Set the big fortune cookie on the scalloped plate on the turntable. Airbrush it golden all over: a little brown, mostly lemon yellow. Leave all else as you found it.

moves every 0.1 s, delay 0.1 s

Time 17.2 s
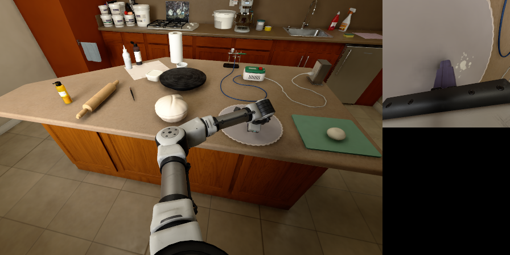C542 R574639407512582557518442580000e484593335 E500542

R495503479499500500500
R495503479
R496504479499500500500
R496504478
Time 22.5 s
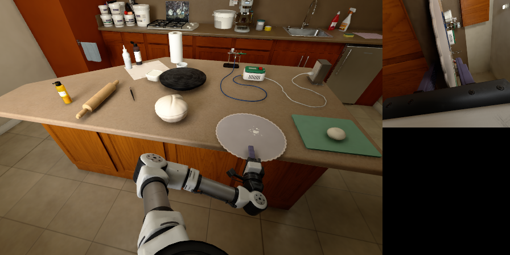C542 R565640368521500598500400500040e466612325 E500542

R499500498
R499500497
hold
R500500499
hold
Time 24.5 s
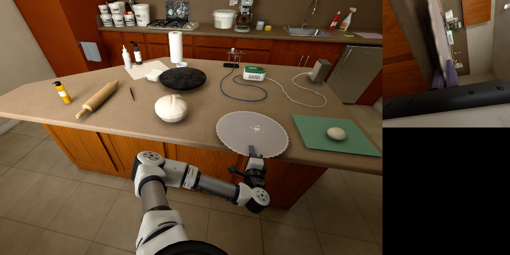C542 R564630367521502598500400502003e465607326 E500542

R501460500
R500460500
R500460500502501499500e496480504
R500463500
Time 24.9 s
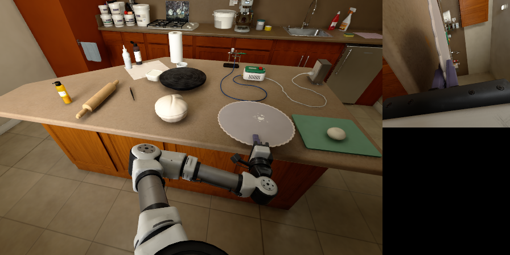C542 R564613367521502598500400502003e463600328 E500542

R500476500
R500491500502500500500
hold
hold
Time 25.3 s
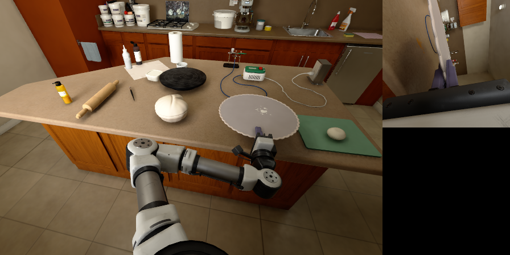C542 R564608367522502598500400502003e462597328 E500542

B501500500
R500499499502500499500 B507497500
B518491500
B531485499
B542479499
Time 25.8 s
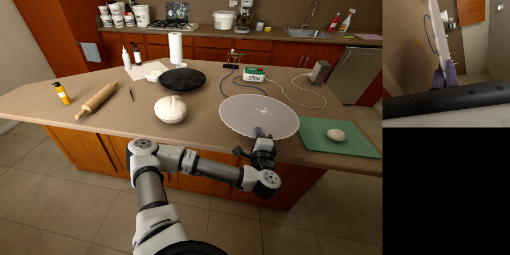C542 R565607367522501598499400501003e464597331 E500542

B550475499
B554473499
R500500501502500500500 B555473499
B552475499
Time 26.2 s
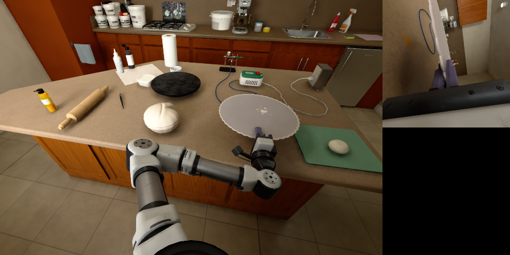C542 R564608367522501598500400501003e464597331 E500542

B546478499
B537482500
B526487500
B513493500
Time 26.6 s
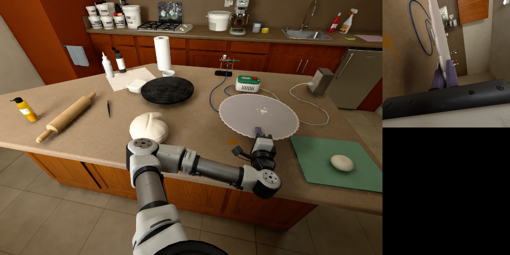C542 R564608367522501598500400501003e462597328 E500542

hold
hold
hold
hold
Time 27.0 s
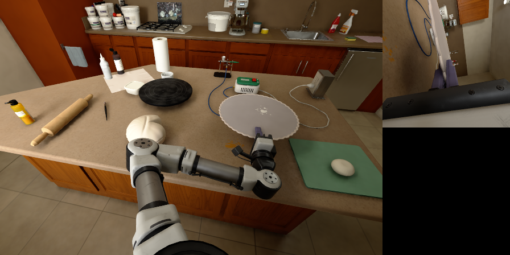C542 R564608367522501598500400501003e463597329 E500542

hold
hold
R497499502
R483499515501495500500
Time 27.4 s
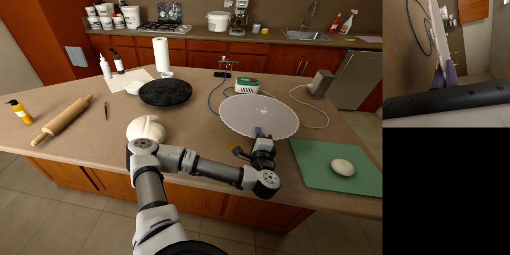C542 R564608367522501598500400501003e462597328 E500542

R468499529501490500500
R460498536502488499500
R460498536502488499500e483495492
R460498536502488500500
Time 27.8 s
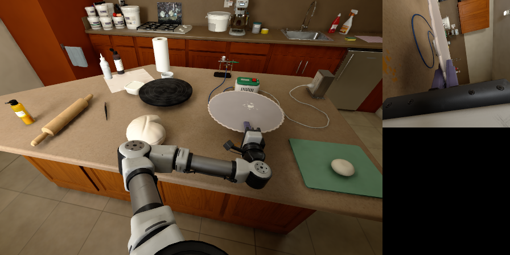C542 R553608377511501599500400501003e456597325 E500542

R460498536502488500500
R460498536501488500500
R461498535501488499500e492496496
R460498535502488500500
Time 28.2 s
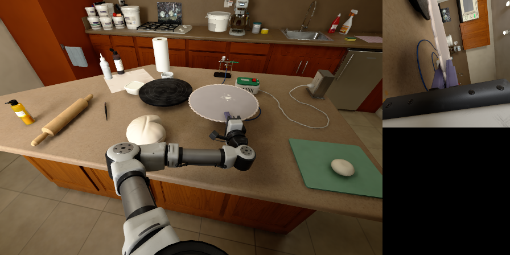C542 R535608395490501600500400501003e450595322 E500542

R460498535502488500500
R460498534502488500500
R461498534502488500500
R461498534501488500500e503496503
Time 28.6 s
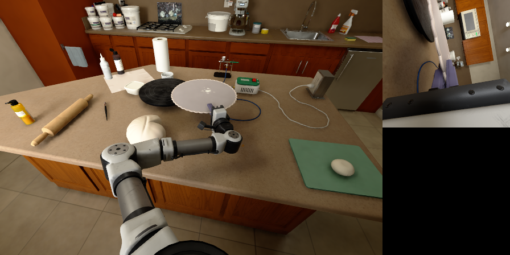C542 R518608411473500596499400500003e449595321 E500542

R461498534501489500500
R461497534502489500500
R462498534502488500500
R464501532501488500500
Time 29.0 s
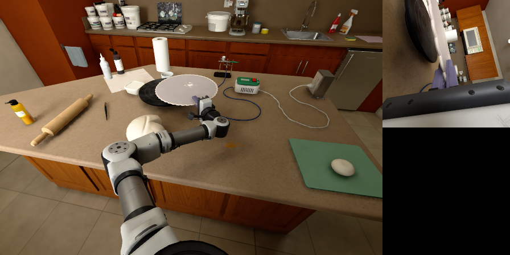C542 R501607426456500590499400500003e452595323 E500542

R467504529501489500500e515499509
R476511523500493500500
R484518516498497499500
R491526510496499497500
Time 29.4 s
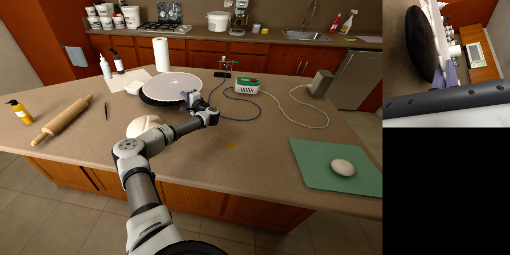C542 R488611438444502583498400501003e457596326 E500542

R495528506496500497500
R499519503
hold
hold
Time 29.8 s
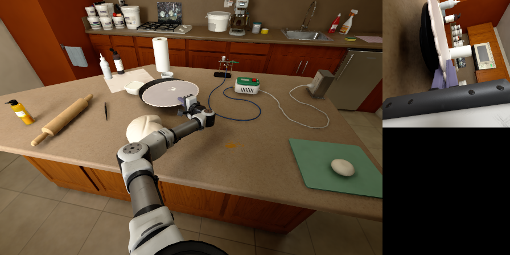C542 R486621441444509583494400507003e458599325 E500542

hold
hold
R500503500
R500507500501500502500
R500510500
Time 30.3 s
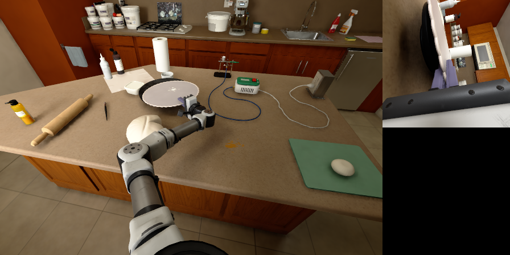C542 R486621441444509583494400507003e458600325 E500542

R501509500500500500517
R500507499
hold
R500504500
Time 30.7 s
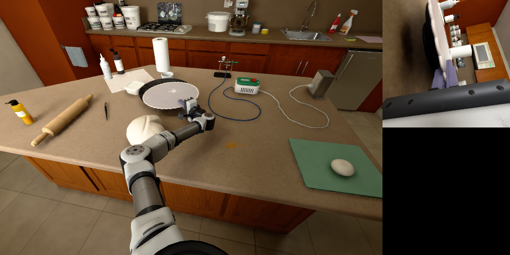C542 R486624441444506583497400505003e459602326 E500542

hold
hold
R500498500499500499520
hold
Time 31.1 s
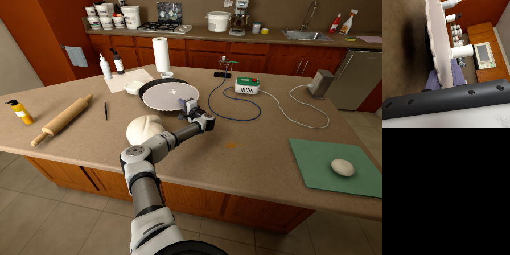C542 R486625441444508583495400507027e459602325 E500542

hold
R500500500
R500500500500500500514
hold
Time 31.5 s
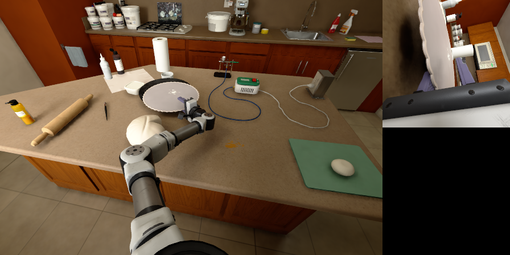C542 R486625441444509583495400507040e459601325 E500542

hold
hold
R500500500500500500515
hold
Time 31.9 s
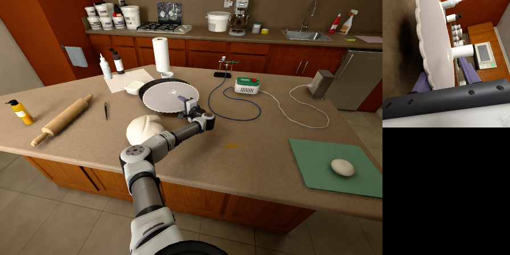C542 R486625441444509583495400507068e459602325 E500542

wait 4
R500500499
R503500495
R507500490e498498500
R513500483
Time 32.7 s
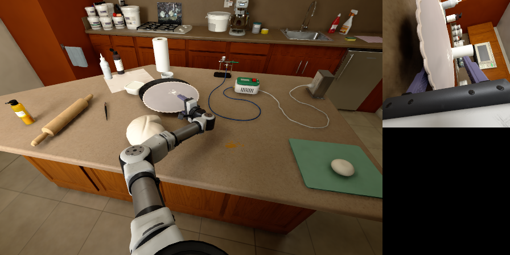C542 R487625439444509583495400507069e458601325 E500542

R516499477
R517500475
R516499477
R510500485
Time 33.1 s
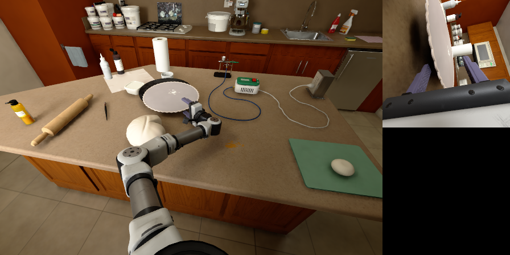C542 R494624430445509583495400507069e456603324 E500542

hold
R500500500
hold
R500499499
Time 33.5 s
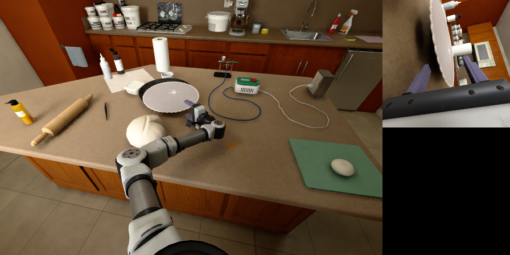C542 R496624427445509583495400507069e456603324 E500542

R497498493
R494496486e489496495
R493494484
R494492486
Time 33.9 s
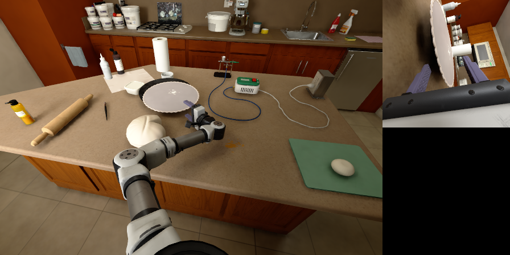C542 R494623423445509583495400507069e452602322 E500542

R496488493
R498484500
R496488507
R493496512
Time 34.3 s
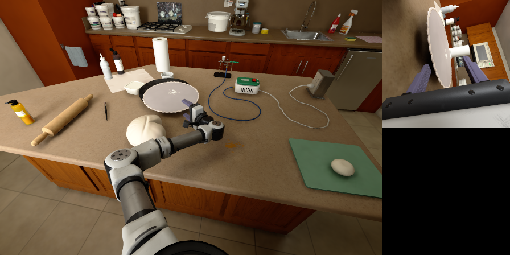C542 R492618421445509583495400507069e450600321 E500542

R492500515
R492500516
R493500515
R492500515
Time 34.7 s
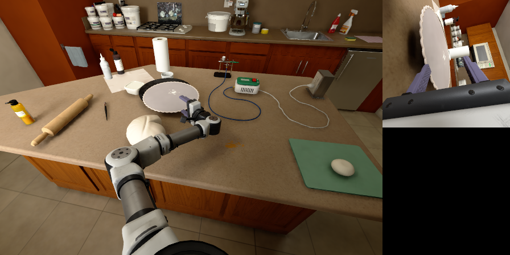C542 R489617428444509583495400507069e451599322 E500542

R492500515e503495503
R491501516
R491501515
R492501515
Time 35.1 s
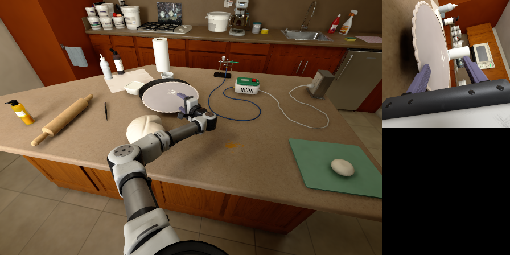C542 R486617434444509583495400507069e453598323 E500542

R492501516
R491501516
R489501517
R492502515
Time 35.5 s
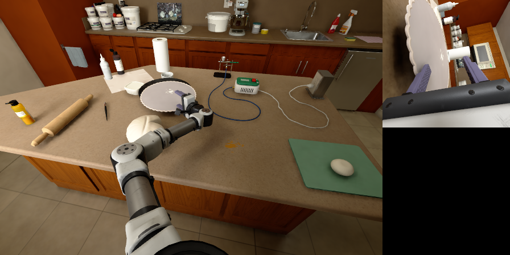C542 R482617440444509583495400507069e455598325 E500542

R495501510
hold
hold
hold
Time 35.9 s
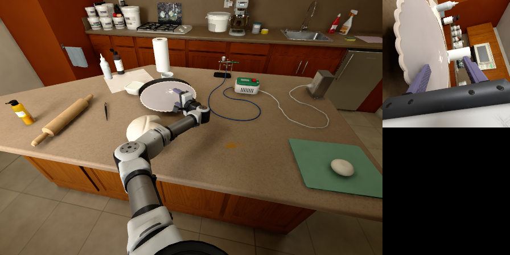C542 R481617444444509583495400508069e456597325 E500542

R497502506
R495502512
R494502516
R495502516
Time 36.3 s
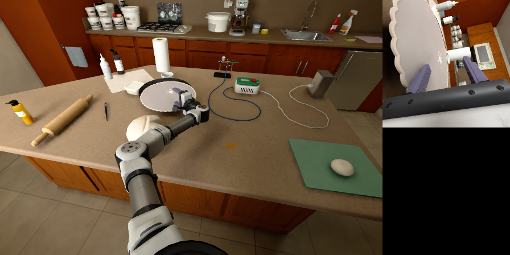C542 R480617447444509583495400507069e458597327 E500542

R495502516e510496506
R494502515
R494502515
R495502515
